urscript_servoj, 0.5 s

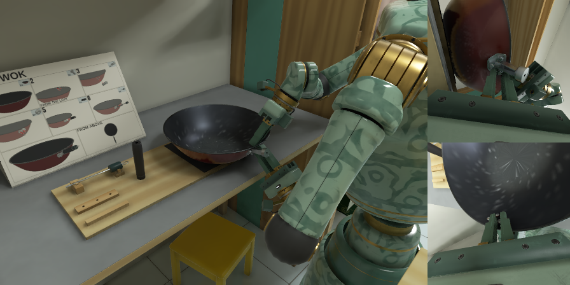R joints 58 1 -77 116 66 -114 -48, 363 134 99, 36 42 -84, 9 -91 -42, 9. L joints 23 40 -90 103 31 108 -9, 343 137 76, 80 -21 56, -57 -1 82, 12. Torso joints 287. Base. Camera 24 830 537, 49 -71 -50, -82 -57 1
servoj([1.0106, 0.0185, -1.3361, 2.0224, 1.1587, -1.9935, -0.8388]) # right
rq_move(235) # right
servoj([0.3993, 0.7055, -1.5704, 1.7901, 0.5414, 1.8839, -0.1638]) # left
rq_move(227) # left
set_torso([0.287])
set_base([0.000, 0.000, 0.0000])

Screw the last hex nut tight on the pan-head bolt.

servoj([1.0109, 0.0182, -1.3365, 2.0218, 1.1606, -1.9952, -0.8381]) # right
rq_move(240) # right
servoj([0.4782, 0.7082, -1.6776, 1.8018, 0.5439, 1.9687, 0.1302]) # left
rq_move(255) # left
set_base([0.000, 0.000, 0.0002])
